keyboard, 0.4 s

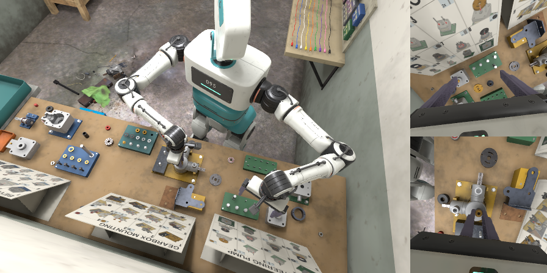R -96 993 394, -1 100 0, -26 0 -97, 20. L 215 877 184, 0 100 0, -81 0 59, 128. Base. Camera 1090, 2 88 47, 100 -2 0

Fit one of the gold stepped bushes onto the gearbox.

R> z11
